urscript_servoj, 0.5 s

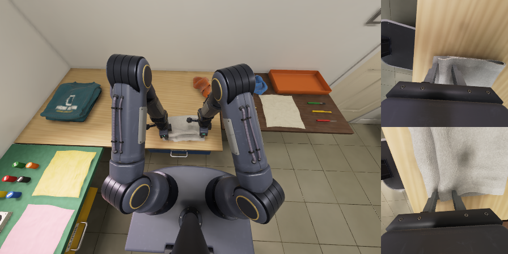R joints -34 63 -22 104 3 21 109, 427 -54 786, 1 0 -100, 100 1 1, 37. L joints -20 55 -26 115 3 13 -79, 402 180 785, 2 1 -100, 98 18 2, 36. Torso joints 548. Base. Head 3 60. Camera 40 4 1544, 49 3 -87, 5 -100 0
servoj([-0.5961, 1.1067, -0.3879, 1.8179, 0.0542, 0.3723, 1.9025]) # right
rq_move(169) # right
servoj([-0.3511, 0.9640, -0.4552, 2.0148, 0.0609, 0.2221, -1.3753]) # left
rq_move(171) # left
set_torso([0.548])
set_base([0.000, 0.000, 0.0000])
set_head([0.0512, 1.0524])

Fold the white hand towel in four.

servoj([-0.5868, 1.1301, -0.3833, 1.8080, 0.0577, 0.3587, 1.9003]) # right
rq_move(176) # right
servoj([-0.3363, 0.9896, -0.4448, 2.0048, 0.0608, 0.2042, -1.3751]) # left
set_base([0.000, 0.000, -0.0001])
set_head([0.0542, 1.0516])
